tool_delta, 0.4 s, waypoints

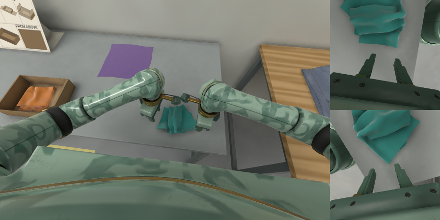R 142 542 216, 0 100 1, 26 -1 97, 46. L -43 541 256, 2 100 -1, -39 -1 -92, 45. Base. Head 7 63. Camera 1399, 0 89 45, 100 0 0

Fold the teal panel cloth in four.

R501505505503500462500 L514515505502499467500
